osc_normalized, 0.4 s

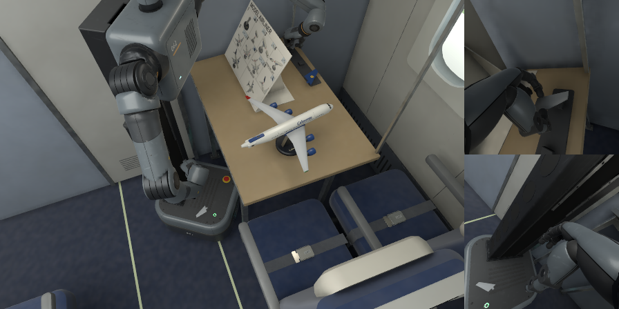R 76 -115 668, -2 10 -99, -75 66 8, 80, tips 17 -2 124, 28 94 125, 6 96 125, -13 40 67. L 400 572 916, 3 14 -99, 98 -22 0, 12, tips 18 -26 107, 26 -64 109, 6 -44 67, -13 -41 59. Base. Camera 530 -736 1939, -20 51 -84, 96 27 -6

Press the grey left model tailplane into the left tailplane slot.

[0.065, -0.080, 0.544, 0.498, 0.035, 0.181, 0.00, 0.001, 0.104, -0.001, -0.010, -0.081, 0.000, 0.000, -0.101, -0.001, 0.000, 0.000, 0.000, 0.340, -0.425, 0.178, -0.057, -0.159, 0.340, 0.78, 0.000, 0.000, 0.000, 0.000, 0.000, 0.000, 0.000, 0.000, 0.000, 0.000, 0.000, 0.000, 0.000, 0.000, 0.000]
